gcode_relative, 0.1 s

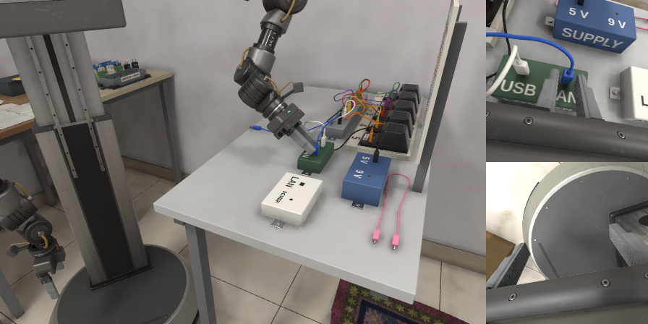R 55 -171 453, 0 0 -100, -99 11 -1, 110. L 353 548 857, 65 44 -63, 56 -83 0, 23. Base. Camera 958 64 1239, -79 37 -48, 44 89 -4

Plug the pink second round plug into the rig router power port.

T2 G91 G1 X-5.9 Y-5.1 Z18.3
